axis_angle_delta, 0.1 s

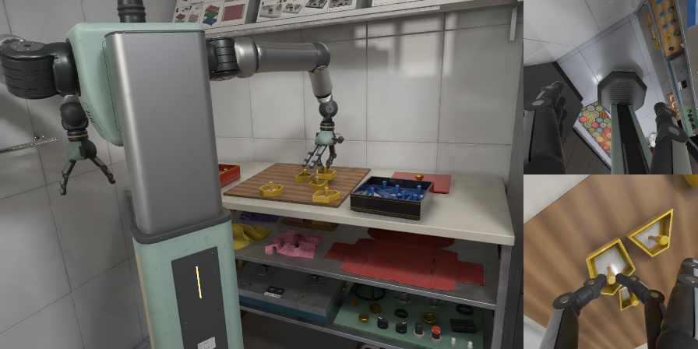R 229 -756 79, -1 12 -99, -5 99 12, 10, tips 0 -14 145, 23 99 133, 0 14 147, -23 97 134. L 372 135 166, 0 0 -100, -4 -100 0, 126, tips 0 76 145, 23 -74 147, 0 -74 147, -23 -74 147. Base. Camera -961 277 495, 82 -50 -27, -53 -84 -7

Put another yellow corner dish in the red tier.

right position: 0.2 0.4 3.8; rotation: 0.79 0.60 0.10 0.1; gripper: 0.0; thumb: 0.0 0.4 -0.1; index: 0.0 -0.2 0.1; middle: 0.0 -0.6 -0.2; ring: 0.0 -0.2 0.1
left position: 0.0 0.0 0.0
